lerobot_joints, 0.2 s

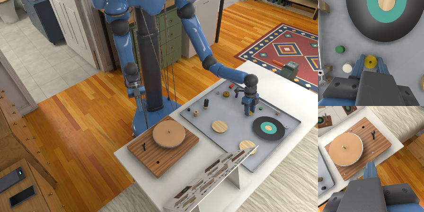R joints 5 14 136 0 -112 0, 527 -260 186, 61 -6 -79, -10 -99 0, 0. L joints 16 37 70 0 -93 -1, 672 382 21, 23 6 -97, 25 -97 0, 36. Torso joints 606. Base. Camera 1370 -402 1109, -65 19 -73, 35 94 -6
{"right_j1.pos": 5.5, "right_j2.pos": 13.5, "right_j3.pos": 136.4, "right_j4.pos": -0.3, "right_j5.pos": -111.9, "right_j6.pos": 0.2, "right_grip.pos": 0, "left_j1.pos": 15.8, "left_j2.pos": 36.7, "left_j3.pos": 70.2, "left_j4.pos": 0.5, "left_j5.pos": -92.9, "left_j6.pos": -1.1, "left_grip.pos": 39, "t1.pos": 606.2, "forward.pos": 0.0, "left.pos": 0.0, "turn_left.pos": 0.0}

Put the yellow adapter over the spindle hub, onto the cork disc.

{"right_j1.pos": 5.5, "right_j2.pos": 13.5, "right_j3.pos": 136.4, "right_j4.pos": -0.3, "right_j5.pos": -111.9, "right_j6.pos": 0.2, "right_grip.pos": 0, "left_j1.pos": 15.8, "left_j2.pos": 36.7, "left_j3.pos": 70.0, "left_j4.pos": 0.5, "left_j5.pos": -92.8, "left_j6.pos": -1.1, "left_grip.pos": 1, "t1.pos": 606.2, "forward.pos": -0.1, "left.pos": -0.1, "turn_left.pos": 0.0}
